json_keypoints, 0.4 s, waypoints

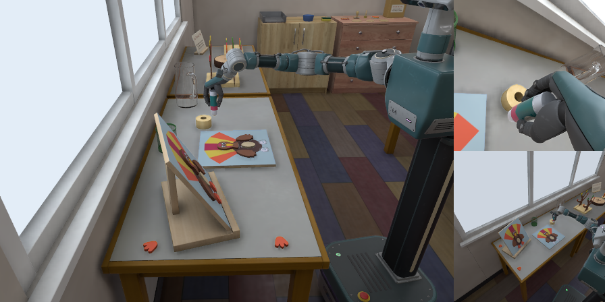R 630 -482 127, -1 0 -100, 77 -64 -1, 24, tips 16 24 124, 24 64 125, 6 61 125, -10 43 56, -22 42 51. Base. Camera 807 847 685, -15 -85 -51, -98 18 -1
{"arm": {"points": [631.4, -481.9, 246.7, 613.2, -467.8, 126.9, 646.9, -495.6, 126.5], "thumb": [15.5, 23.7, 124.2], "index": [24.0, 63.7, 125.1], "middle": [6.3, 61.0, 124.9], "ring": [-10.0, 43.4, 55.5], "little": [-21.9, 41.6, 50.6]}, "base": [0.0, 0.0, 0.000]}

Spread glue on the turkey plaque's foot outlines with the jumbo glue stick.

{"arm": {"points": [676.6, -527.5, 229.5, 665.4, -519.3, 109.4, 687.7, -538.0, 109.6], "thumb": [18.1, 47.4, 117.2], "index": [21.9, 50.8, 121.0], "middle": [5.9, 51.3, 120.7], "ring": [-10.2, 43.6, 55.4], "little": [-21.5, 41.6, 50.6]}, "base": [0.1, 0.1, 0.000]}
